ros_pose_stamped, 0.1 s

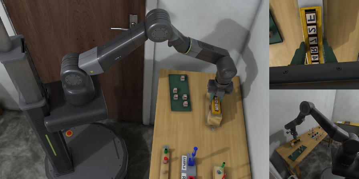R 701 -205 95, 0 0 -100, 92 -39 0, 34. Base. Camera 84 -934 1274, 16 60 -78, 96 -27 -1
pose: {position: {x: 0.7011, y: -0.2053, z: 0.0950}, orientation: {x: 0.832, y: 0.554, z: -0.001, w: 0.001}}
gripper: {position: 0.0337}
base: {forward: 0.0000, left: 0.0000, turn_left: 0.000}

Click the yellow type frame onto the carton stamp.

pose: {position: {x: 0.7010, y: -0.2055, z: 0.0942}, orientation: {x: 0.832, y: 0.554, z: 0.000, w: 0.000}}
gripper: {position: 0.0497}
base: {forward: -0.0001, left: 0.0000, turn_left: 0.000}
